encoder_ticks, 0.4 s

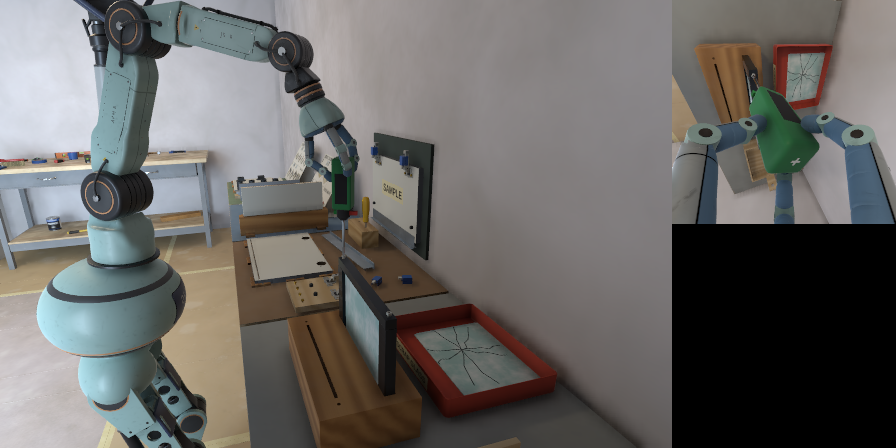R joints 31 9 93 3 50 -1, 484 -274 1230, 35 -20 -92, 79 -46 40, 43, tips 0 -29 145, 24 15 146, -27 16 146. Torso joints 315. Base. Camera 251 -1063 1374, 25 92 -30, 96 -27 -2
2395,2153,3105,2085,2622,2032,43,0,-29,145,24,15,146,-27,16,146,315,0,0,2048

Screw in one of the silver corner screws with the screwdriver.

2395,2156,3110,2086,2616,2031,28,0,-8,136,-13,1,124,11,0,124,315,0,0,2048
